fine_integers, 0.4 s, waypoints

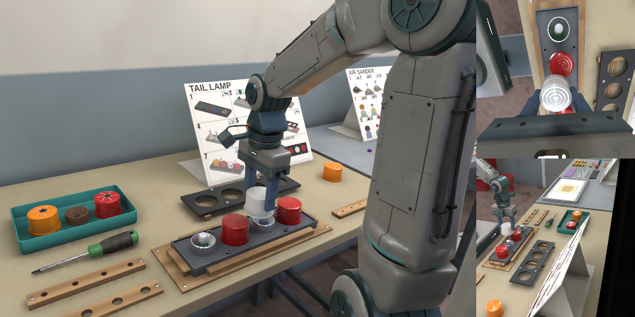R 391 -50 977, 1 -1 -100, 100 0 1, 57. Base. Camera -117 388 1351, 74 -55 -40, -57 -82 6
39067,-5010,97714,22157,22089,-44,5651,0,0,0

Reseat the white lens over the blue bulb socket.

38520,-3936,97708,22186,22124,-25,4648,5,-3,-2
